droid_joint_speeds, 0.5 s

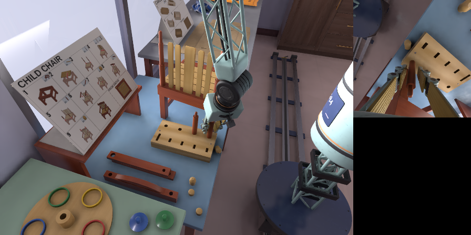R joints -23 64 134 46 -28 40, 555 93 103, 18 -29 -94, 87 50 1, 38. Torso joints 226. Base. Camera 479 778 819, 24 -68 -70, -94 -33 0

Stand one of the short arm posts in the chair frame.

[0.00, 0.00, 0.00, 0.01, 0.00, -0.01, 0.93, 0.000, 0.000, 0.000, 0.000]
